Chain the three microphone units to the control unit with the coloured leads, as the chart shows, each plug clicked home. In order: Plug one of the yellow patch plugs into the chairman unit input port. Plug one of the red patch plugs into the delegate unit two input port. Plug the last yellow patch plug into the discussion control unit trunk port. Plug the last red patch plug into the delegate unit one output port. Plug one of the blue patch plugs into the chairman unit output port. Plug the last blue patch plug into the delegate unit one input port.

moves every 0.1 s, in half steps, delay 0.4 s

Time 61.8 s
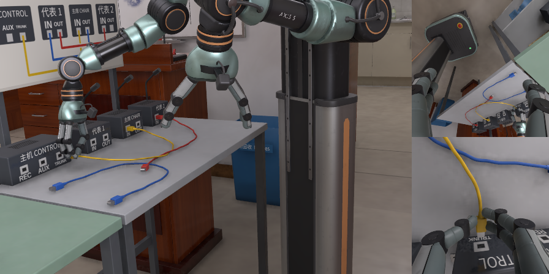C515 R402591572495599488456487411007t500488644i512510646m488514647e474500604 L497548463487593534402493481126t500575645i512426647m488426647e572506484

hold
hold
hold
hold
hold
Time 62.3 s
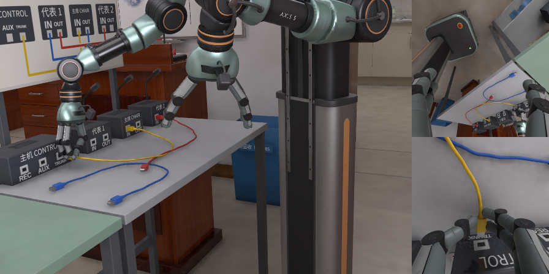C515 R401592573495599488456487411007t500488644i512510646m488514647e472500603 L497548463487593534402493481126t500575645i512426647m488426647e572506484

hold
hold
hold
hold
R502496500
hold
R502498500
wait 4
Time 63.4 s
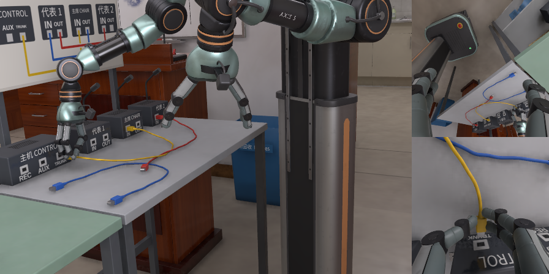C515 R401592573495599488456487411007t500488644i512510646m488514647e472500603 L497548463487593534402493481126t500575645i512426647m488426647e572506484

hold
R500498502500498500500
R499498504498496502500
R495498505
R495498505498496502500
R495496505
R497496505
R495498505
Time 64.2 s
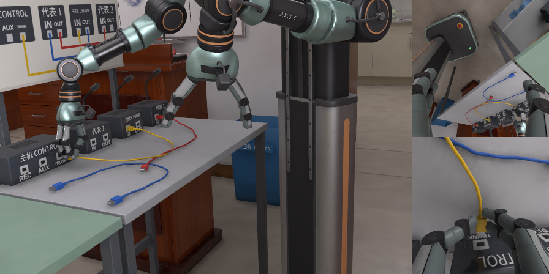C515 R401592573494599487458486411007t500488644i512510646m488514647e472499604 L497548463487593534402493481126t500575645i512426647m488426647e572506484

R493498505
R493498505
R493498505
R493498505
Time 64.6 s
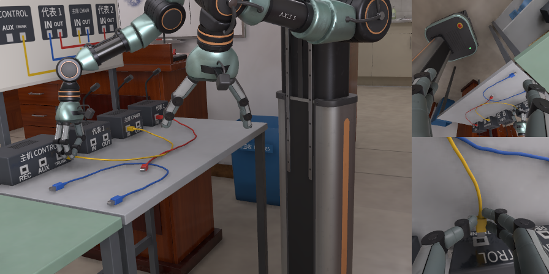C515 R399592574494599486459485410007t500488644i512510646m488514647e471499604 L497548463487593534402493481126t500575645i512426647m488426647e572506484

R491498505
R491498505
R489496508
R487496508
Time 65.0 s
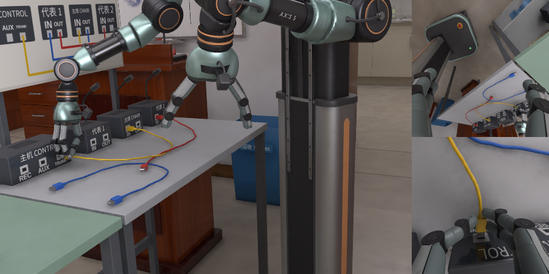C515 R397592575494599486459485410007t500488644i512510646m488514647e469498603 L497548463487593534402493481126t500575645i512426647m488426647e572506484

R487498508
R485496508
R483496511
R479496511
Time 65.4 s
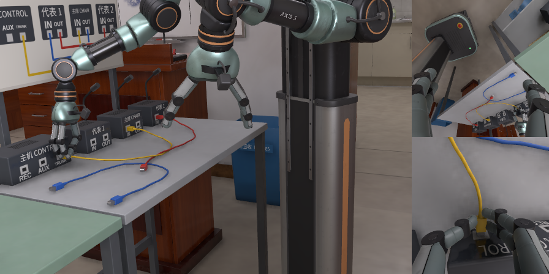C515 R396592576494599486459485410007t500488644i512510646m488514647e467498602 L498548463487593534402493481126t500575645i512426647m488426647e572506484

R478496514
R481498511
hold
hold
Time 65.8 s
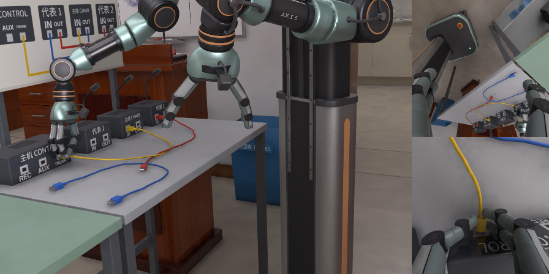C515 R395592576495599486459485410007t500488644i512510646m488514647e466497602 L498548463487593535402493481126t500575645i512426647m488426647e572506484

hold
R489496506
R496496503
R502496500
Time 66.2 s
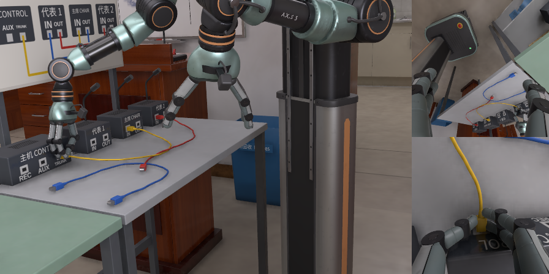C515 R394592576495599486459485410007t500488644i512510646m488514647e465497602 L498548463487593535402493481126t500575645i512426647m488426647e572506484

R506496499
R510496497
R512496496
hold
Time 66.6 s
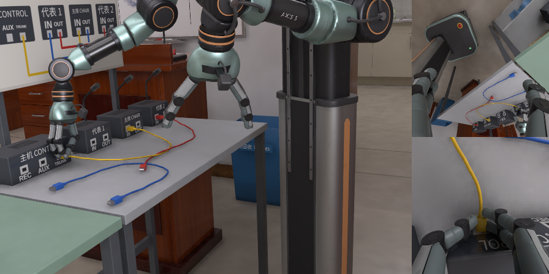C515 R394592576494599486459485410007t500488644i512510646m488514647e466498602 L498548463487593535402493481126t500575645i512426647m488426647e572506484

hold
R508498497t500527484
R506498499t500519490i500486493m500482492
R504498499t500503498i500500498m500497497
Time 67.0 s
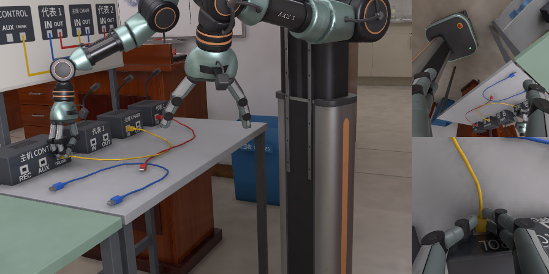C515 R395592576493599487459485410007t500488644i512510646m488514647e467498603 L497548463487593534402493481126t500575645i512426647m488426647e572506484

R502498500t500491502i500510501m500507500
Rt500488502i500512501m500508500
R502494498t500488502i500512501m500508500
R510482497500498500500t500494501i500506501m500504500
